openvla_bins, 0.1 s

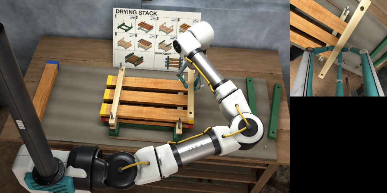R 197 -41 1394, 2 59 80, 99 7 -8, 18, tips 0 -22 200, 8 9 197, -7 10 198. Base. Camera 1302, -1 -59 -81

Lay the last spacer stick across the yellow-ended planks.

124 129 129 128 128 128 5 128 128 128 128 128 128 128 128 128 128 128 128
